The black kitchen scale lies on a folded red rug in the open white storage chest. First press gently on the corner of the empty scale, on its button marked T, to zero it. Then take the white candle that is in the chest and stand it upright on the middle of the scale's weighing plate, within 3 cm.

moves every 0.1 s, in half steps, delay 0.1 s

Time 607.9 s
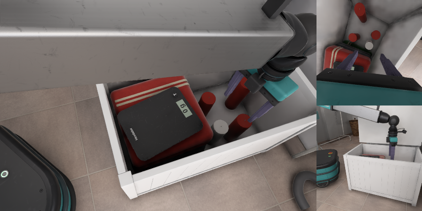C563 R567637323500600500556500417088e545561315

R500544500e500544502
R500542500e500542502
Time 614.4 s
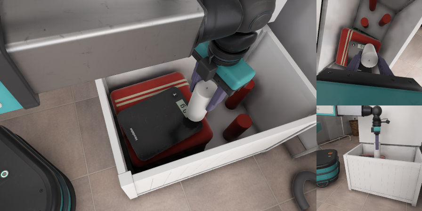C563 R533620319500600500556500417055e509548309

R406500492
R419506491
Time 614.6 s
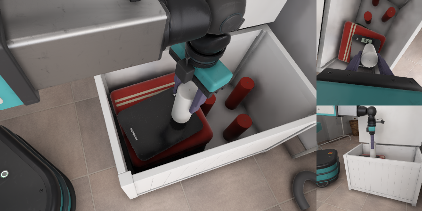C563 R525620318500600500556500417055e499548307

R436514492
R462520497
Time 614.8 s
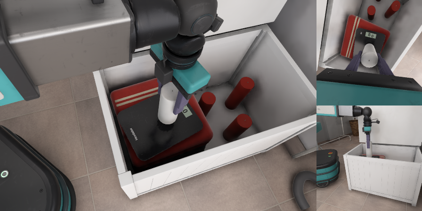C563 R513621316500600500556500417055e490549306

R484518499
R496510500
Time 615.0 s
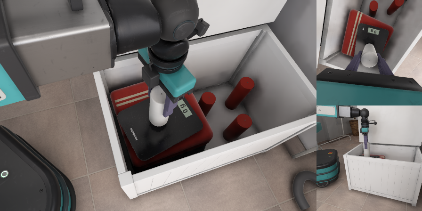C563 R509623316500600500556500417055e486551305

hold
hold
